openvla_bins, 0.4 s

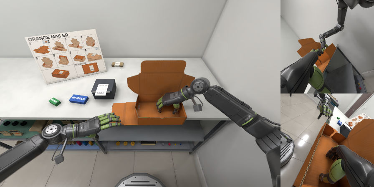R 147 98 622, -1 68 73, -99 -12 10, 60, tips 15 9 124, 21 84 125, 4 84 125, -13 85 122, -27 87 110. L -148 187 549, 61 38 69, -74 59 33, 96, tips 15 36 107, 21 -129 107, 4 -130 108, -13 -131 104, -31 -125 83. Base. Head 0 47. Camera 1338, 0 -68 -73

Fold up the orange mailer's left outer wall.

128 128 128 128 128 128 121 128 129 128 128 128 128 128 128 128 128 128 128 128 128 128 133 186 152 135 117 85 255 128 128 128 128 128 128 128 128 128 128 128 128 128 128 128 128 128 128 128 128
